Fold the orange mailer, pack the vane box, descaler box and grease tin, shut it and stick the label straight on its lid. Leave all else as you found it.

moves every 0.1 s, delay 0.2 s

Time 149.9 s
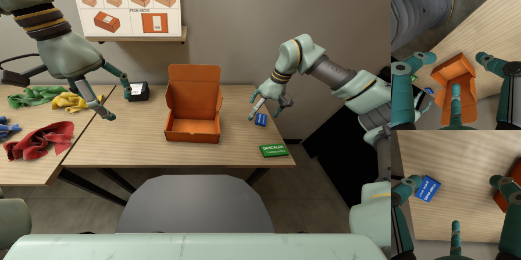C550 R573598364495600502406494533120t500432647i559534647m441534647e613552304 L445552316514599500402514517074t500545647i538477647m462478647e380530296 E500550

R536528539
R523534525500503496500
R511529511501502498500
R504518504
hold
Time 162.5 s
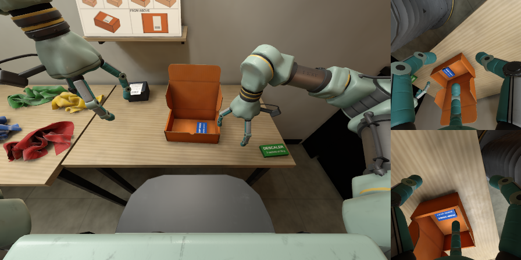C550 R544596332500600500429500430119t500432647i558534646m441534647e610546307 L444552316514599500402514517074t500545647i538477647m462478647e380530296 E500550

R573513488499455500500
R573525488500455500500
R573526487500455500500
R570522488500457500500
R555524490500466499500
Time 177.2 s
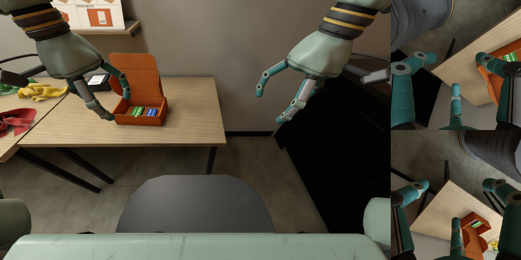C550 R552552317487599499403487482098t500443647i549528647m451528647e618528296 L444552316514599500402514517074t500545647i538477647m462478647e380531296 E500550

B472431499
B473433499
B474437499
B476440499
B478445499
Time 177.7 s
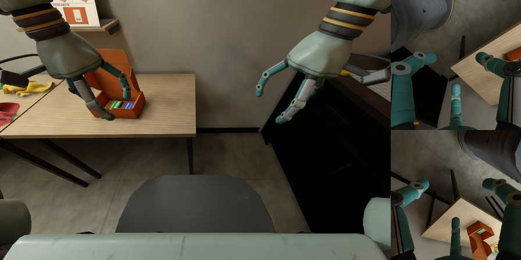C550 R552552317486599499403487482098t500443647i549528647m451528647e617528297 L444552316514599500402514517074t500545647i538477647m462478647e379531296 E500550

B480449499
B482455499
B485461499
B487468499
B490474500
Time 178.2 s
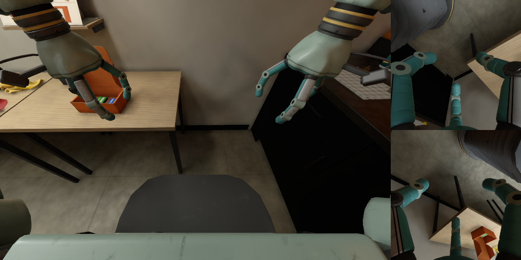C550 R552552317486599499403486482098t500443647i549528647m451528647e617528297 L444552316514599500402514517074t500545647i538477647m462478647e379531296 E500550

B493481500
B496489500
B498495500
B503497500
B510496499
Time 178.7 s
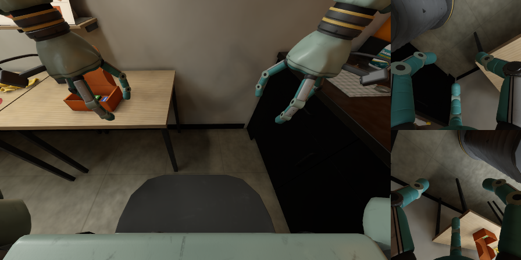C550 R552552317486599499403486482098t500443647i549528647m451528647e616528297 L444552316514599500402514517074t500545647i538477647m462478647e378531296 E500550

B517493497
B523489496
B529485495
B536482495
B541479494
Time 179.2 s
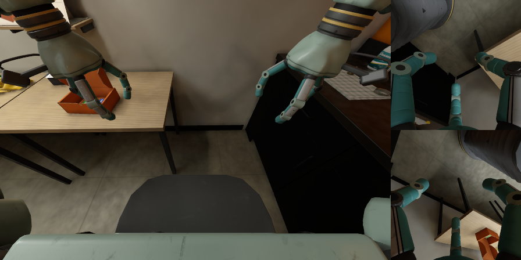C550 R552552318487599499403487482098t500443647i549528647m451528647e618528297 L444553317515599500402514517074t500545647i538477647m462478647e380531297 E500550

B546477494
B550475493
B554473492
B557471491
B560470491
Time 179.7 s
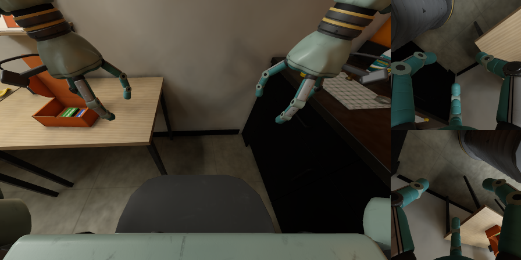C550 R552552317487599499403487482098t500443647i549528647m451528647e618528297 L444552317514599500402514517074t500545647i538477647m462478647e380531297 E500550

R501499499 B561469491
B562469491
B562469491
B561469491
B559470491
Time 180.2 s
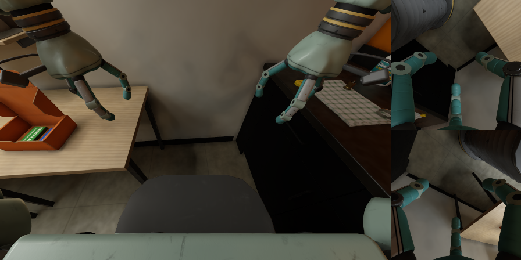C550 R552552317487599499403487482098t500443647i549528647m451528647e617528296 L444552316514599500402514517074t500545647i538477647m462478647e379531296 E500550

B557471491
B555473492
B551475493
B546477493
B541479493
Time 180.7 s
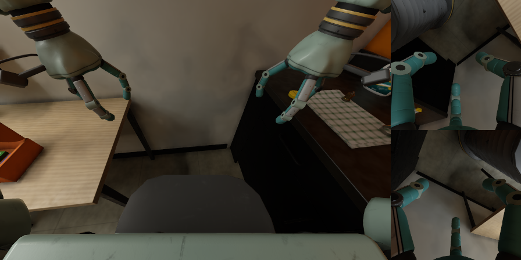C550 R552552317486599499403487482098t500443647i549528647m451528647e617528296 L444552316514599500402514517074t500545647i538477647m462478647e379530296 E500550

B536482494
B530485496
B524488497
B517492498
B510495498
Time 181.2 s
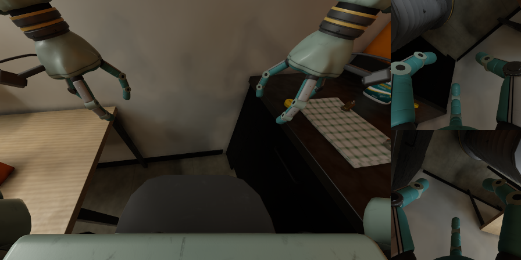C550 R552552316486599499403487482098t500443647i549528647m451528647e617528296 L444552316514599500402514517074t500545647i538477647m462478647e379530295 E500550

hold
hold
hold
hold
hold
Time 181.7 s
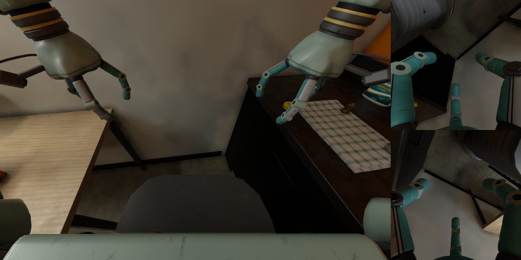C550 R552552317487599500403487482098t500443647i549528647m451528647e618528297 L444552316514599501402514517074t500545647i538477647m462478647e379530296 E500550

hold
hold
hold
hold
E488500
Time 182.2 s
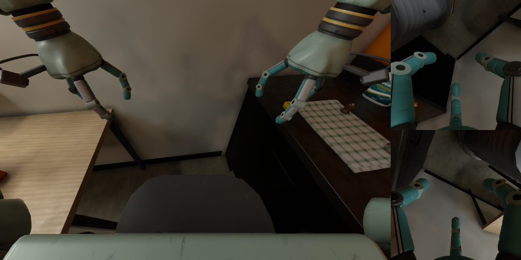C550 R552552317487599499403487482098t500443647i549528647m451528647e617528296 L444552316514599500402514517074t500545647i538477647m462478647e379530296 E500550

E462500
E428500
E400500
R500499499 E388500
E398500
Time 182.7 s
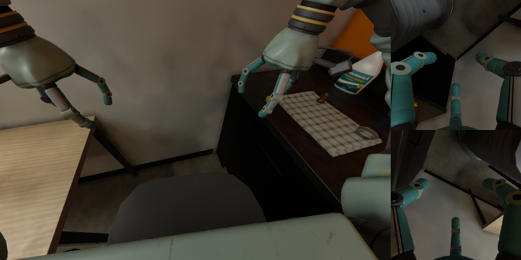C550 R532552327487599496409487461098t500443647i549528647m451528647e600528321 L427552302514599503401514495074t500545647i538477647m462478647e368531268 E487550

E427500
hold
hold
hold
hold
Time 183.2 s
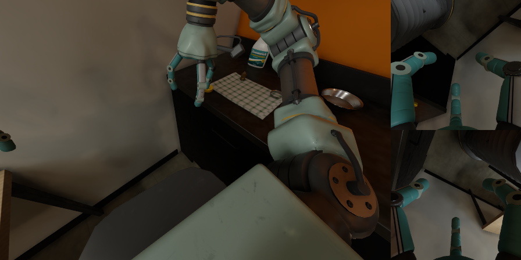C550 R495552332489599492429487430098t500443647i549528647m451528647e561528352 L406552271512599508410514459074t500545647i538477647m462478647e364531219 E466550

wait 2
R505505521501494499500t500502500i499500500m501500500
R510510543502487499500t500503500i497498500m503499500
R514515562503482498500t500507500i492495500m508496500
R516518570504480498500t500501500i498499500m502499500
R517518572504479498500t500505500i493496500m507496500
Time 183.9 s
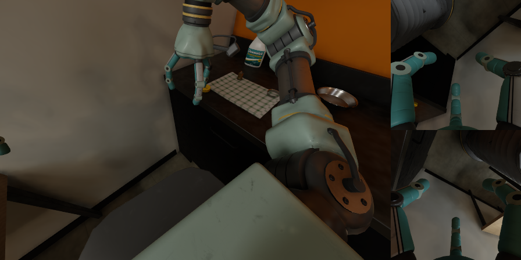C550 R496554339491599492435488425094t500445647i548527647m452528647e564528351 L406552271512599508410514459074t500545647i538477647m462478647e364531218 E466550

R516518573504479498500t500498500i503502500m497501500
R516518573505478498500
R516518573505478497500
R516518573505478497500
R516518573505479497500
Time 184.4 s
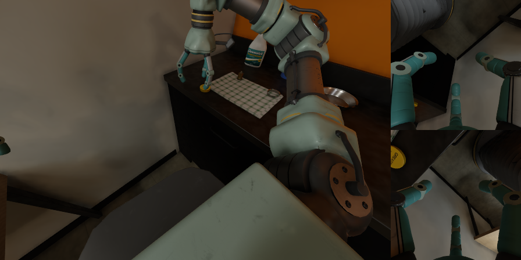C550 R502561367495600494458492410090t500446647i546526647m454526647e567527350 L406552271512599508410514459074t500545647i538477647m462478647e364531218 E466550

R516518572505479498500
R515520570505480498500
R512528554504484498500
R508535536503489499500
R504530518
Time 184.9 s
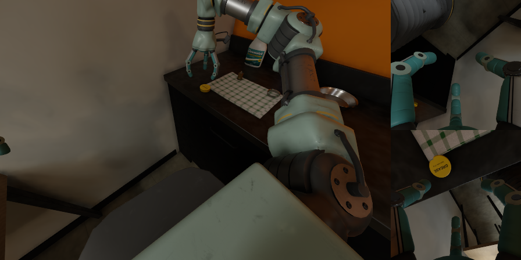C550 R508569395499600498484498401092t500446647i547527647m453527647e560527352 L406552271512599508410514459074t500545647i538477647m462478647e364530218 E466550

R502518507502497500500
hold
hold
hold
hold
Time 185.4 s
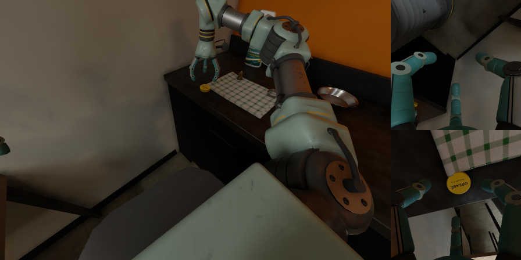C550 R509578402500600500492500400092t500446647i547527647m453527647e559531353 L406552271512599508410514459074t500545647i538477647m462478647e364530217 E466550

hold
hold
R500513497t500505500i496498500m504498500
R500527496
R500535495t500505500i496498500
R500533496t500505500i496498500m504498500
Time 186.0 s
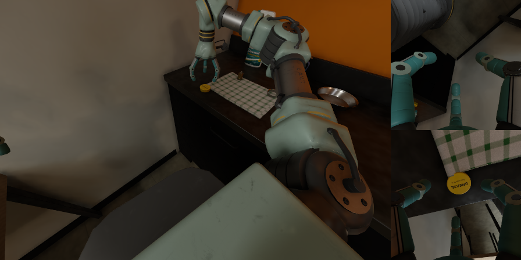C550 R509580402500600500492500400089t500448647i546526647m455526647e560533353 L406552271512599508410514459074t500545647i538477647m462478647e364531218 E466550

R500527497t500505500i496498500m504498500
R501521498t500505500i496497500m504498500
R501513498t500505500i496497500m504498500
Rt500505500i496497500m504497500
Rt500505500i495498500m505497500
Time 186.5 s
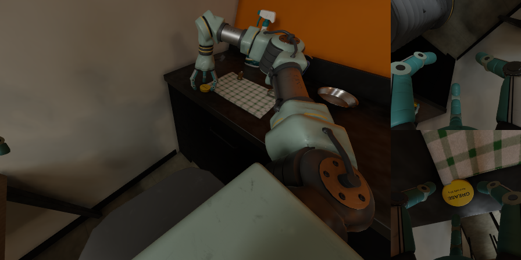C550 R509592401500600500492500400075t500456647i540523647m460523647e562539354 L406552271512599508410514459074t500545647i538477647m462478647e364531217 E466550

Rt500505500i495498500m505497500
R500499499t500505500i495498500m505497500
Rt500505500i495497500m505497500
Rt500505500i495497500m505497500
Rt500505500i495497500m505497500
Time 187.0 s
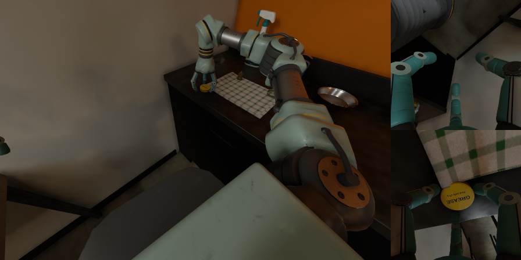C550 R509593401500600500492500400061t500463647i534520647m466519647e562539354 L406552271512599508410514459074t500545647i538477647m462478647e364530218 E466550

Rt500505500i495497500m505497500
Rt500505500i495497500m505497500
Rt500502499i497498499m503498499
Rt500506498i492495497m508495497
Rt500510496i486492495m513492495
Rt500512496i485491494m515492494
hold
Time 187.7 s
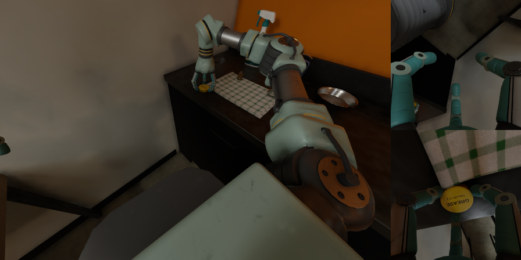C550 R509593401500600500492500400048t500469646i529517646m472516646e562539354 L406552271512599508410514459074t500545647i538477647m462478647e364531218 E466550

Ri486491495
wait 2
R498493497
R497484496
R496464496
R497447494500501500500
R495445479499506501500
R493454461498511501500
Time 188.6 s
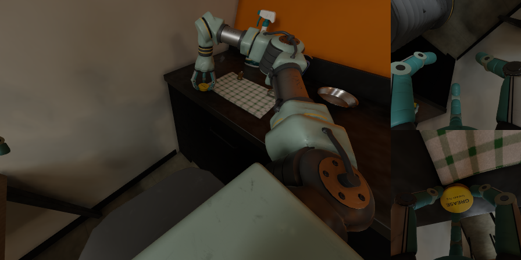C550 R508588400500600500492500400048t500469646i529517646m472516646e561535353 L406552271512599508410514459074t500545647i538477647m462478647e364530217 E466550

R490466445497515502500
R489472438497518502500
R489474436496519502500
R488474435496519502500
R488474435496519502500
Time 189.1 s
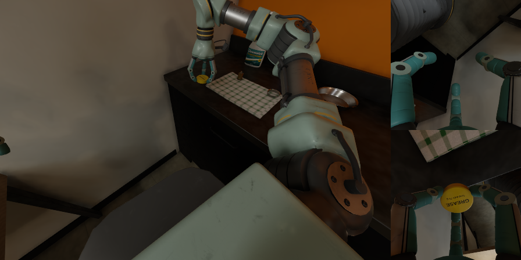C550 R505572385498600498476498403048t500469646i529517646m472516646e566529351 L406552271512599508410514459074t500545647i538477647m462478647e364530218 E466550

R488474434496519502500
R489474435496519502500
R489475435496519502500
R489475435496519502500
R488475435496519502500
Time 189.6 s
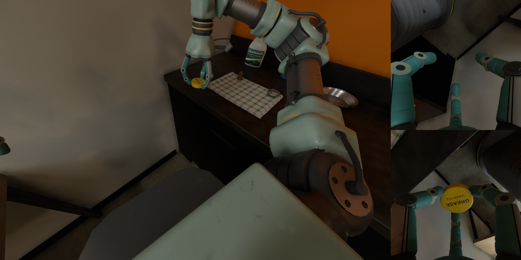C550 R500562360494600495453493412048t500469646i529517646m472516646e568528350 L406552271512599508410514459074t500545647i538477647m462478647e364531218 E466550

R488475435496519502500
R489476438496518502500
R492482454497513502500
R496489472
hold
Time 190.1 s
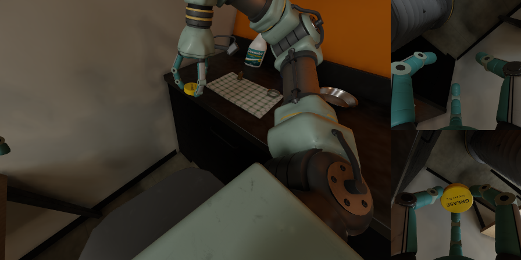C550 R496553336490599493433488427048t500469646i529517646m472516646e562527351 L406552271512599508410514459074t500545647i538477647m462478647e364531218 E466550

hold
Ri486492495m513492495
hold
hold
B496502501
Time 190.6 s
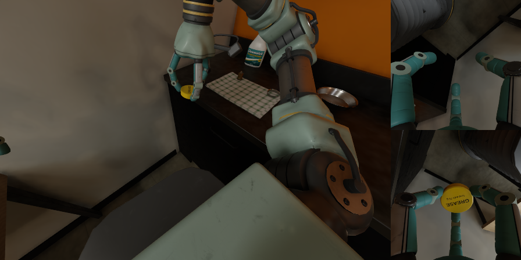C550 R495552332489599492430486430048t500469646i529517646m472516646e561527351 L406552271512599508410514459074t500545647i538477647m462478647e364531218 E466550

B490505501
B482510502
B474514504
B466517505
B460520506
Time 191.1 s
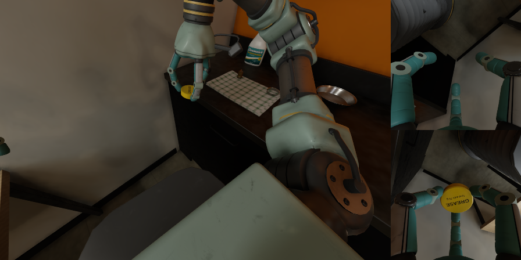C550 R495552331489599492430486430048t500469646i529517646m472516646e562526350 L406552270512599508410514459074t500545647i538477647m462478647e364530216 E466550

B454524506
B449527508
B444530508
B439531509
B436533509
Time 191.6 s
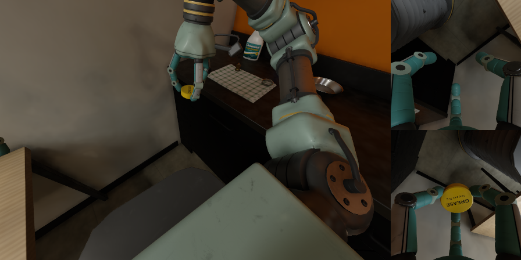C550 R495552331489599492430486430048t500469646i529517646m472516646e561526351 L406552270512599508410514459074t500545647i538477647m462478647e364530217 E466550

B434534510
L501499499 B433535510
B432535510
B433535509
B435534509
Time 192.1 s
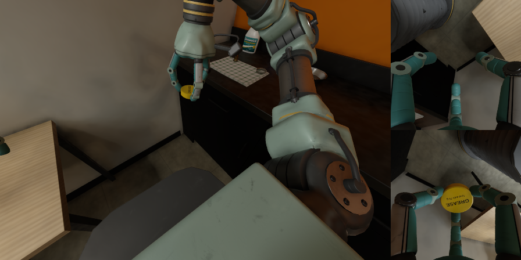C550 R495552332489599492430486430048t500469646i529517646m472516646e561527351 L406552271512599508410514459074t500545647i538477647m462478647e364531218 E466550

B437533509
B440531509
B444529508
B449526507
B455523507
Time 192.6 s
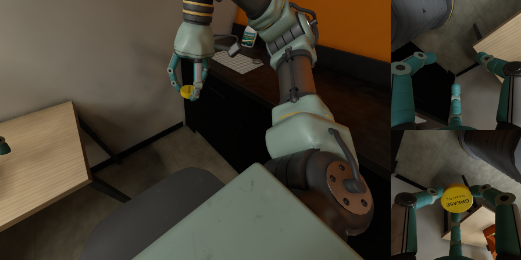C550 R495552332489599492430487430048t500469646i529517646m472516646e561527352 L406553271512599509410514459074t500545647i538477647m462478647e364531219 E466550

B462520506
B469516505
B476512503
B483509502
B491505501
